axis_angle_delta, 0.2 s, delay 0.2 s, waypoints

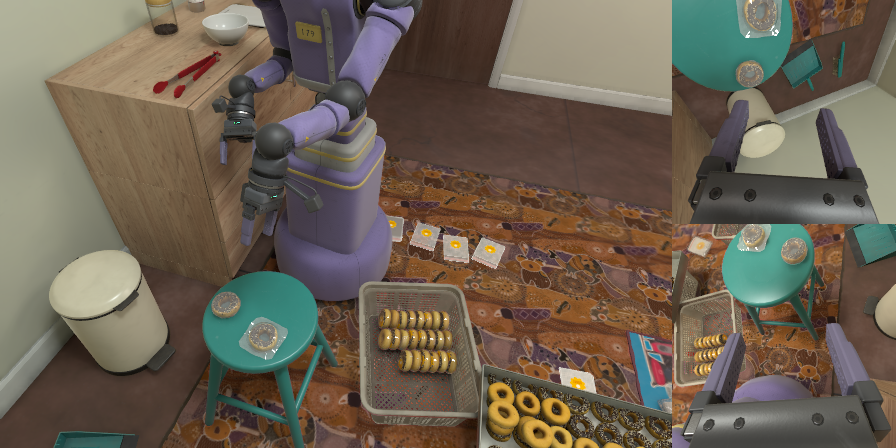R 325 -104 647, 71 35 -62, 34 -93 -13, 68. L 538 91 679, 41 -4 -91, 91 -8 41, 57. Camera 978 451 1252, -65 -29 -70, -43 90 2

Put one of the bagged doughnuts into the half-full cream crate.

right position: 0.0 0.0 -5.5; rotation: -0.24 -0.65 -0.72 0.8
left position: 0.0 0.0 -5.5; rotation: 0.13 -0.99 0.11 0.6; gripper: 5.8
